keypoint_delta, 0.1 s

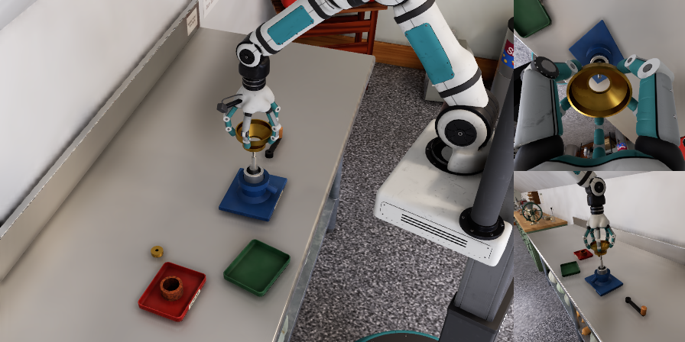R -3 1095 1412, 0 100 0, 31 0 95, 93, tips 0 -55 146, 52 -17 146, 32 44 146, -32 44 146, -52 -17 146. Base. Camera 1335, 0 66 75, 100 0 0

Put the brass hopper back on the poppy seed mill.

R500510501504500513495500485t500514498i480506496m488483496r511483496l520506496 B500500500
